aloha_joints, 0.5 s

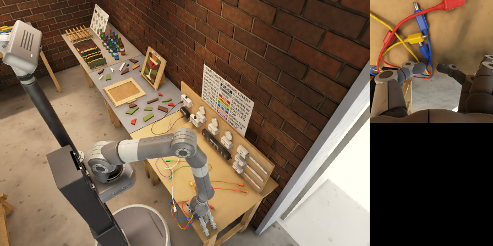R joints 38 64 -2 106 -24 21 56, 378 -306 857, -18 -2 -98, 15 -99 0, 24, tips 0 -25 158, 30 122 159, 0 22 160, -30 121 161. Torso joints 987. Base. Camera 19 -713 2280, 38 56 -74, 83 -56 0
[0.658, 1.110, -0.031, 1.852, -0.422, 0.368, 0.978, 0.16, 0.000, -0.025, 0.158, 0.030, 0.122, 0.159, 0.000, 0.022, 0.160, -0.030, 0.121, 0.161, 0.987, 0.000, 0.000, 0.000]

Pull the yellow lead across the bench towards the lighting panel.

[0.653, 1.140, -0.036, 1.837, -0.415, 0.348, 0.987, 0.16, 0.000, -0.025, 0.158, 0.030, 0.126, 0.156, 0.000, 0.022, 0.160, -0.030, 0.125, 0.156, 0.987, 0.000, 0.000, 0.000]
